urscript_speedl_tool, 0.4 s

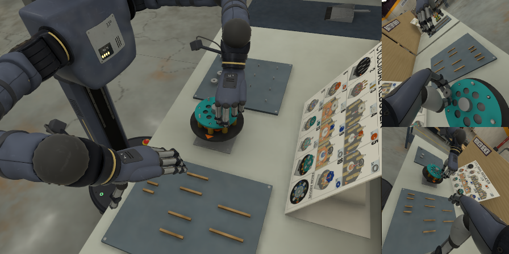R -141 515 330, 0 100 0, 78 0 63, 96, tips 15 -26 115, 21 119 115, 4 121 117, -12 121 113, -28 117 92. L 37 589 575, 0 100 0, 23 0 97, 16, tips 15 -31 124, 23 -64 126, 6 -62 125, -10 -43 56, -22 -42 51. Base. Camera 707, -7 73 68, 100 9 0

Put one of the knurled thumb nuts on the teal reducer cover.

speedl(in_tool([0.000, 0.000, 0.000, 0.00, 0.00, 0.00]), a=5) # right
rq_move(0) # right
set_thumb([0.000, 0.000, 0.000]) # right
set_index([0.000, 0.000, 0.000]) # right
set_middle([0.000, 0.000, 0.000]) # right
set_ring([0.000, 0.000, 0.000]) # right
set_little([0.000, 0.000, 0.000]) # right
speedl(in_tool([-0.002, -0.001, 0.000, -0.01, -0.01, 1.79]), a=5) # left
rq_move(251) # left
set_thumb([0.000, 0.000, 0.000]) # left
set_index([0.000, 0.000, 0.000]) # left
set_middle([0.000, 0.000, 0.000]) # left
set_ring([0.000, 0.000, 0.000]) # left
set_little([0.000, 0.000, 0.000]) # left
set_base([0.000, 0.000, 0.000])
